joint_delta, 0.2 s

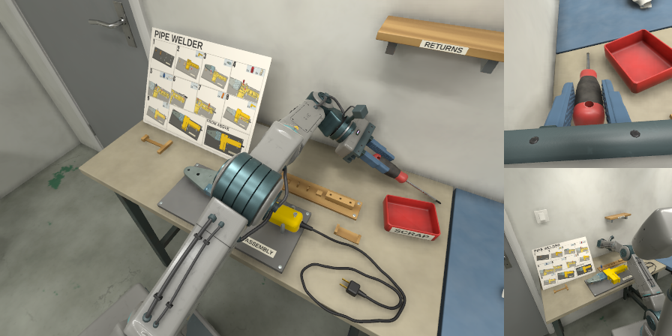R joints 2 52 19 57 -81 86 -66, 757 -120 58, 17 -89 -42, -98 -14 -12, 32. Torso joints 253. Camera 192 -193 567, 49 46 -74, 67 -74 -3

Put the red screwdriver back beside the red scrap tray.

R509503517498528489493497
